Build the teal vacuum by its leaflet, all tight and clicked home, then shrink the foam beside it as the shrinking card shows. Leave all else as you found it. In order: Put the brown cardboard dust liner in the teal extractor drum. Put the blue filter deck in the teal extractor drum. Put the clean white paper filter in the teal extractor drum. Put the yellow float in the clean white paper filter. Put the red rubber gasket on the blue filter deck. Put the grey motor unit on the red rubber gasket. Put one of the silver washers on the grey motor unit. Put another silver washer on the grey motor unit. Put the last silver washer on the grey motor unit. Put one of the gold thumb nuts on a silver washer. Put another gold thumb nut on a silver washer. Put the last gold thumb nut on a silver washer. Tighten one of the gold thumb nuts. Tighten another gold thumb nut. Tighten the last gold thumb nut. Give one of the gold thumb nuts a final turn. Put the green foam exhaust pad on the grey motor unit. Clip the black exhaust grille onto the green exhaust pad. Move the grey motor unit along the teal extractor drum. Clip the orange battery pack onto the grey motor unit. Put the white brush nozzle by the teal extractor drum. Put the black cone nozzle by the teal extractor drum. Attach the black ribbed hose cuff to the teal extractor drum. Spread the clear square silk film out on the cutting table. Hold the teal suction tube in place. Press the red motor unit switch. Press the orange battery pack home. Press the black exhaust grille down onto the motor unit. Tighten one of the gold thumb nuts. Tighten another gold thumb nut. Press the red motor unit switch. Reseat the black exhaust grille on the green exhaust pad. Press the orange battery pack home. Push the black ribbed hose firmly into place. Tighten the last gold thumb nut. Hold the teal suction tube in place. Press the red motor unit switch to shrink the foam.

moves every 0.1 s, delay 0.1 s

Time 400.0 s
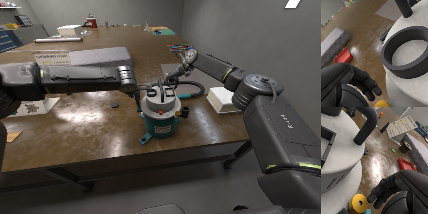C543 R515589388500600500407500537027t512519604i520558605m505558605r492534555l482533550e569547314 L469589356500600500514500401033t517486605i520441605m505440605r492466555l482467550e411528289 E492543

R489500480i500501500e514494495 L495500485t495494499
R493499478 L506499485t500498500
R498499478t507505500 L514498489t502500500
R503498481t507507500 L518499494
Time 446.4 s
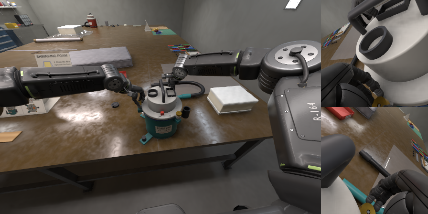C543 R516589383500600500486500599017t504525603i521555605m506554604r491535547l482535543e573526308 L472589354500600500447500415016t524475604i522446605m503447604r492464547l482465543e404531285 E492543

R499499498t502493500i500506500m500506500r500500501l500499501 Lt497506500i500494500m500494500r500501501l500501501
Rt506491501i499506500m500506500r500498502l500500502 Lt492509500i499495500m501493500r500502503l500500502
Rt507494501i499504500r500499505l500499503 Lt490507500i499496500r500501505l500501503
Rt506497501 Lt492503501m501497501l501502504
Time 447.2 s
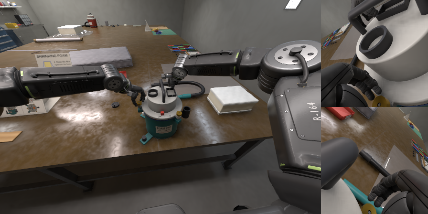C543 R516589383500600500486500599032t512517604i520562605m505561605r492534553l482533548e573526309 L472589354500600500447500415033t513483605i520439605m505438605r492465553l482467548e404531285 E492543

R500498499r500500502 L500498498l501501502
R500494498l500500501 L500494498r500501501l500500501
R500487498 L500487498l500500501
R500478498 L500478498r500500501
R500473498 L500473498r500500501
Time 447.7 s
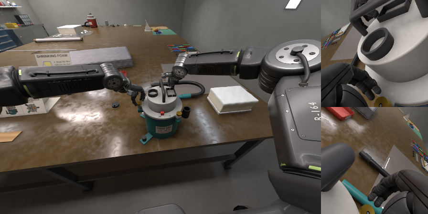C543 R516587383500600500486500599032t512517605i520562605m505561605r492534555l482533550e573526308 L472587354500600500447500415032t513483605i520438605m505438605r492466555l482467550e404530284 E492543

R500478498 L500478499
L500487499
hold
hold
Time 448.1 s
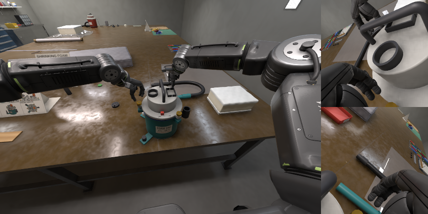C543 R516580383500600501486499599032t512517605i520562605m505561605r492534555l482533550e573524307 L472580354500600500447500415032t513483605i520438605m505438605r492466555l482467550e404528284 E492543

R500499499
hold
hold
hold
hold
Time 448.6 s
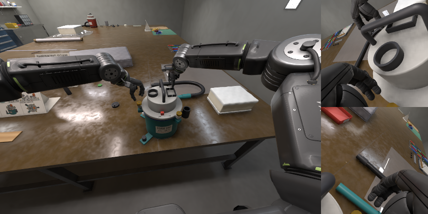C543 R516580383500600500486500599032t512517605i520562605m505561605r492534555l482533550e573523307 L472580354500600500447500415032t513483605i520438605m505438605r492466555l482467550e404528284 E492543

hold
R506476496501499500500e503490494 L502476498i500501501m500501500e504489498
R516455493502498500500e513483487 L507454496500501500500e507481496
R535451485505496501500e535484477 L521444490501504500500i500501500e514477498
R554462477507494502500e555493468 L537449483500507500500e521479503
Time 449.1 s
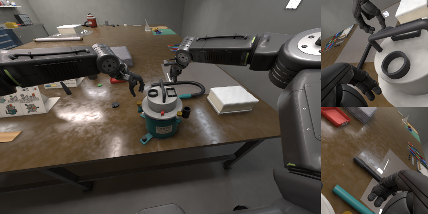C543 R519571382500600502485498599032t512517605i520562605m505561605r492534555l482533550e576521305 L473571353500600500446500416031t513483605i520439606m505439605r492466556l482467550e405525282 E492543

R566473472508492503500e567504461 L551459479500510500500e528482507
R572479472509492503500e569514456 L558467478500512500500e532484510
R572481471509492502500e565523453 L561479477500512500500e535488511
R571481471509492502500e559529451 L562492475500513500500e536493513
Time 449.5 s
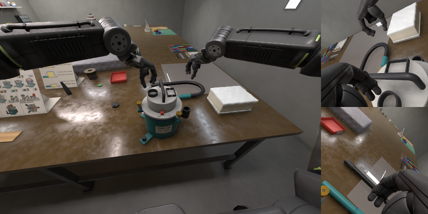C543 R540561374496599512477487596032t512517605i520562605m505561605r492534555l482533550e596520292 L490557347500600500437500422031t513483605i520439605m505439605r492466556l482467550e412517284 E492543

R570481470509491502500e553536450 L560509476500512500500e535499514
R566482472509492502500e544538453 L556524477500512499500e533505516
R546487480506494501500 L551537479500510499500
R524493489 L544546481500509499500
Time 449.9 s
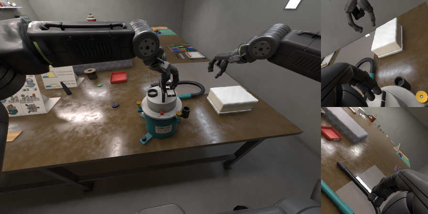C543 R563555365492597523468475592032t512517605i520562605m505561605r492534555l482533550e615531275 L510560339499600500426500432031t513483605i520439605m505439605r492466556l482467550e424516289 E492543

L531552486500507499500
L517553491
L507538495
R499499498
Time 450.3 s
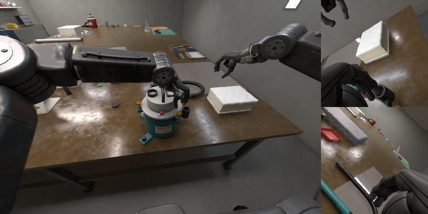C543 R567554364491597524466475591032t512517605i520562605m505561605r492534555l482533550e618535271 L521578335500600500422500438031t513483605i520439605m505439605r492466556l482467550e432521294 E492543

hold
hold
L499500499
Le502498499
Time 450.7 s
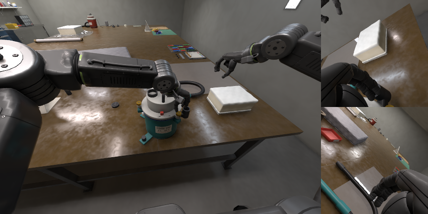C543 R567554364491597524467475591032t512517605i520562605m505561605r492534555l482533550e618535271 L521581335500600500421500438031t513483605i520439605m505439605r492466556l482467550e433523295 E492543

hold
hold
hold
hold
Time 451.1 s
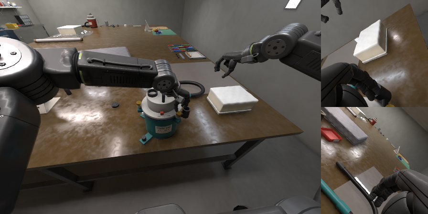C543 R567554364491597524467475591032t512517605i520562605m505561605r492534555l482533550e618535271 L521581335500600500422500438031t513483605i520439605m505439605r492466556l482467550e433522295 E492543

hold
R498499499 L498500499
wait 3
L498507498
L498514498500501500500
L498517499
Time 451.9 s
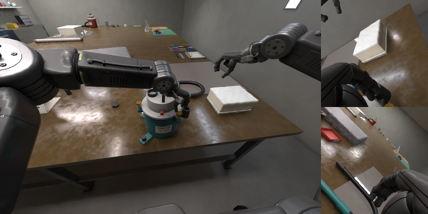C543 R567554364491597524467475591032t512517605i520562605m505561605r492534555l482533550e618535271 L521582335500600500421500438031t513483605i520439605m505439605r492466556l482467550e433523295 E492543

L499514499
L499512498
L499510498
hold
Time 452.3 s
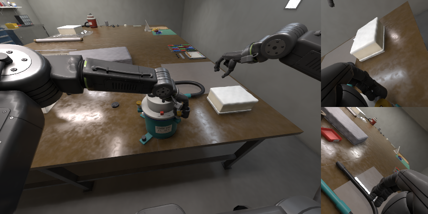C543 R567554364491597524467475591032t512517605i520562605m505561605r492534555l482533550e618535271 L521587335500600500421500439031t513483605i520439605m505439605r492466556l482467550e433525296 E492543

L499503499
hold
hold
hold
Lt500497500i500502500m500503500
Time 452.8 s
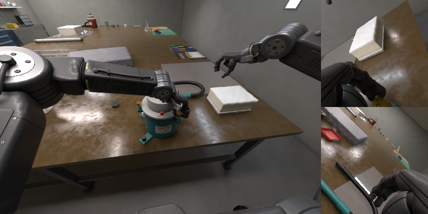C543 R567554364491597524467475591032t512517605i520562605m505561605r492534555l482533550e618535271 L521589335500600500421500439031t513483605i520439605m505439605r492466556l482467550e433526296 E492543

Lt500491500i500508500m500505500
Lt500490500i500510500m500505500
Lt500495500i500505500m500505500
Lt500501500i500501500m500505500
Lt500490497i499505498m500504498
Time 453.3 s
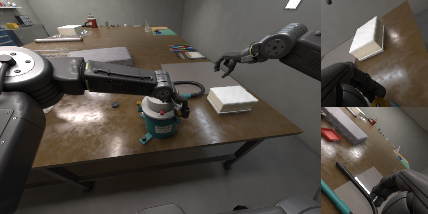C543 R567554364491597524467475591032t512517605i520562605m505561605r492534555l482533550e618535271 L521588335500600500421500439021t513478605i520446606m505445606r492466556l482467550e433526296 E492543

Lt502475491i498512496m500510495r500500498l501500498
Lt503472489i498513496m500511495
Lt503471489i498513496m500512495r500500497
Lt503473490i498512496m500511495l501500498
